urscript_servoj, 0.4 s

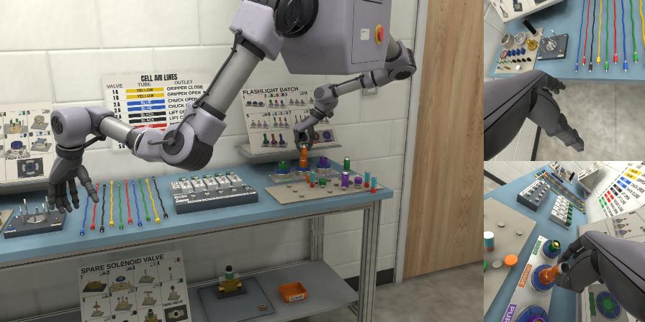R joints -26 63 103 83 -41 -45, 351 -473 986, -1 -2 -100, 74 67 -2, 11, tips 15 28 124, 22 63 125, 5 45 63, -12 43 55, -28 41 51. L joints 18 27 85 27 -87 3, 492 451 1021, -37 -5 -93, -93 -7 37, 96, tips 15 12 123, 26 -105 124, 5 -106 125, -16 -106 122, -40 -102 103. Torso joints 661. Base. Camera -441 945 1402, 60 -75 -28, -79 -61 -3
servoj([-0.4568, 1.0918, 1.7976, 1.4550, -0.7162, -0.7848]) # right
rq_move(226) # right
set_thumb([0.015, 0.028, 0.124]) # right
set_index([0.022, 0.063, 0.125]) # right
set_middle([0.005, 0.045, 0.063]) # right
set_ring([-0.012, 0.043, 0.055]) # right
set_little([-0.028, 0.041, 0.051]) # right
servoj([0.3055, 0.4688, 1.4761, 0.4639, -1.5236, 0.0455]) # left
rq_move(0) # left
set_thumb([0.015, 0.012, 0.123]) # left
set_index([0.026, -0.105, 0.124]) # left
set_middle([0.005, -0.106, 0.125]) # left
set_ring([-0.016, -0.106, 0.122]) # left
set_little([-0.040, -0.102, 0.103]) # left
set_torso([0.661])
set_base([0.000, 0.000, 0.0000])

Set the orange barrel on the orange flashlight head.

servoj([-0.6018, 0.9487, 1.9188, 0.5811, -0.5819, 0.3337]) # right
rq_move(255) # right
set_thumb([0.018, 0.040, 0.121]) # right
set_index([0.021, 0.051, 0.121]) # right
set_little([-0.028, 0.041, 0.050]) # right
servoj([0.3048, 0.4690, 1.4777, 0.4624, -1.5244, 0.0455]) # left
